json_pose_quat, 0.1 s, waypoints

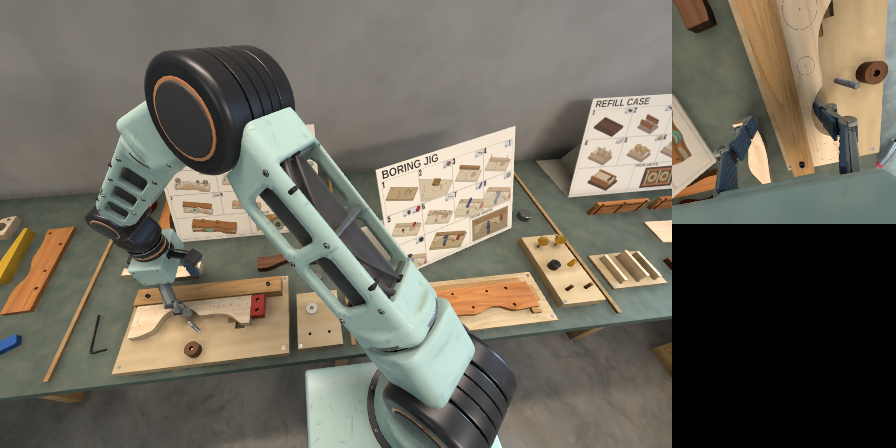R 333 445 49, -1 0 -100, -100 0 1, 96. Base. Camera -5 126 680, 62 -7 -78, -11 -99 0
{"arm": {"position": [0.333, 0.445, 0.049], "rotation": [0.003, 0.707, -0.707, -0.001], "gripper": 0.096}, "base": [0.000, 0.000, 0.000]}

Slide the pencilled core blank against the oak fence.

{"arm": {"position": [0.333, 0.438, 0.048], "rotation": [0.000, 0.707, -0.707, 0.003]}, "base": [0.000, 0.001, 0.000]}
